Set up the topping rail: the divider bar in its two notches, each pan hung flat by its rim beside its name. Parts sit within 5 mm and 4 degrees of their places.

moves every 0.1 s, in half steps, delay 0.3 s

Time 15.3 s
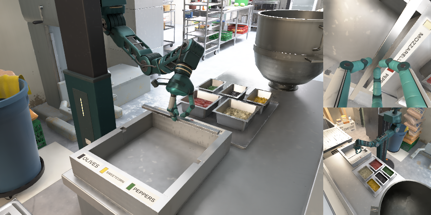C528 R514616449497600496560505580017t500477653i512507649m488507649e489586514

B460500500
B472500500
B486500500
hold
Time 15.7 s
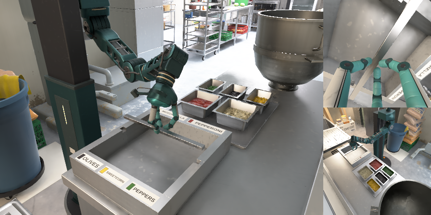C528 R499616430497600496560504580017t500477653i512507649m488507649e474586495

R505496507
hold
hold
hold
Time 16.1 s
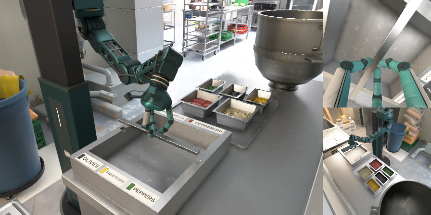C528 R496616426497600496560505580017t500477653i512507649m488507649e469586488

hold
hold
hold
hold
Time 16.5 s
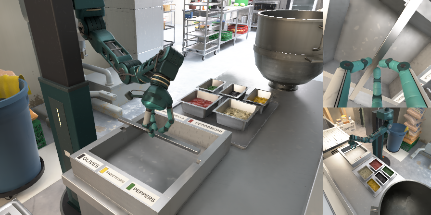C528 R496616426497600496560505580017t500477653i512507649m488507649e470585489

R500500500498500502500
R500502500493500505500
R502502502489500508500
R503502505486500510500
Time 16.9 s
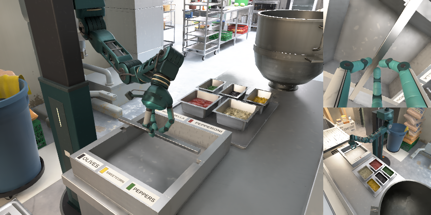C528 R496616426497600496560505580017t500477653i512507649m488507649e470586489

R503506505482500513500
R503508505480500515500
R501506504482500513500
R502506502484500512500
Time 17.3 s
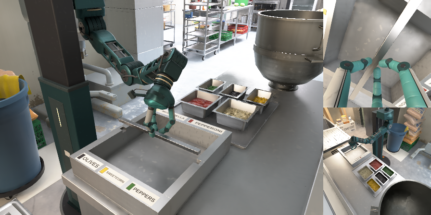C528 R496617426490599487560516579017t500477653i512507649m488507649e471588491

R502504502488500510500
R502502502491500507500
R500500500495500503500
R500500500498500502500
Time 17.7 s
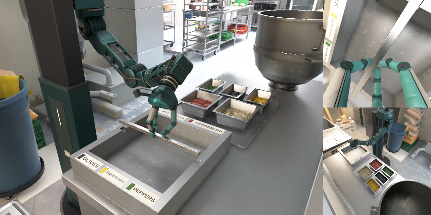C528 R497618426481595474557532576017t500477653i512507649m488507649e473593497

hold
hold
hold
R500508502
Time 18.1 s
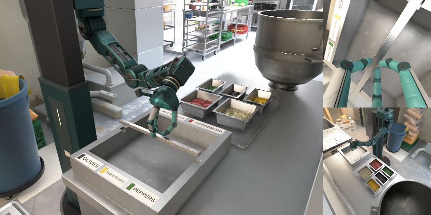C528 R497619426478593471556536574017t500477653i512507649m488507649e474594498

R499518504502498502500
R499524504
R500524502
R500518502
R500512502
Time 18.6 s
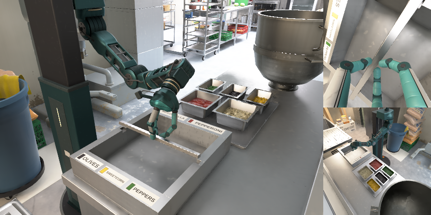C528 R497621427478593471555536575017t500477653i512507649m488507649e473595499

R502506502
R503502505
R503498505500500498500
R502498502505500497500
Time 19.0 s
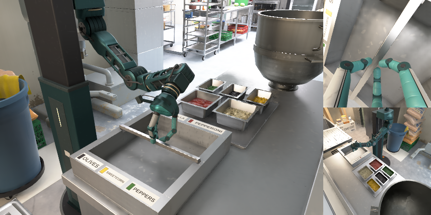C528 R497625427478593471555536575017t500477653i512507649m488507649e473596499

R498500500514500490500
R496502497520500485500
R495502495525500482500
R495504493525500482500
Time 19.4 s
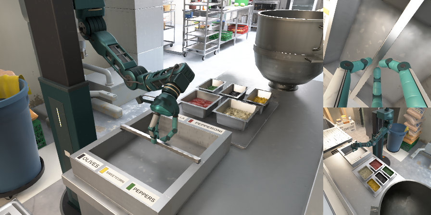C528 R497625427480594474556533576016t500477653i511507649m489506649e473596499

R495506493519500485500
R495506495514500490500
hold
hold
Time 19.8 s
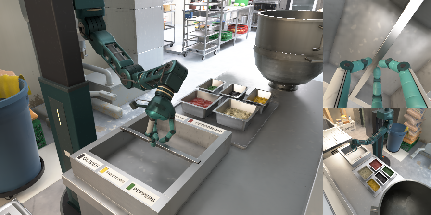C528 R497627427493599492559511580016t500477653i511507649m489506649e470592493

Rt500510496i496497498m503498498
Rt500503499i499499500m501499500
Rt500499500i501500500m499500500
R500496500t500499500i501501500m499501500
R498492500t500498500i502501500m498501500
R498486500t500498500i502501500m498501500
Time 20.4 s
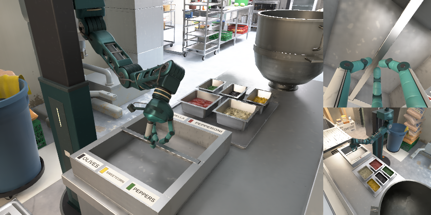C528 R497627426496600496559506580017t500476653i512507649m489506649e469591491

R500474500t500495500i507504501m493504501
R505464505500498500500t500491499i513508502m486508502
R522460517496490499500t500486499i518510502m482511502
R540464528492482499500t500484499i520511502m480512502
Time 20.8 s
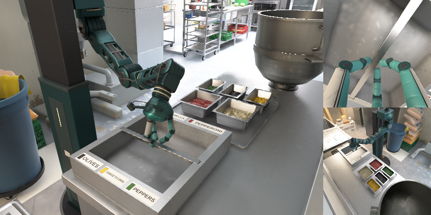C528 R496626426496600496559506580021t500474653i513508650m487507649e469590491

R557478541490474499500t500483500i520511501m480511502
R566490548488468498500t500482500i519511501m481511501
R569498553486466498500t500484500i517510500m483510500
R569500551486466498500
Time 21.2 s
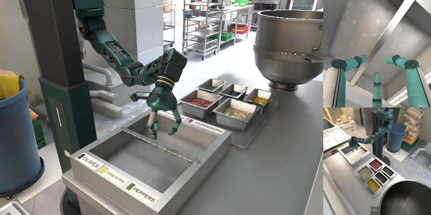C528 R501618429497600492553508584056t500460653i530517652m470517651e472589493

R569500551488466498500
R569498551488466498500
R569498551486468496500
R569500551486468496500
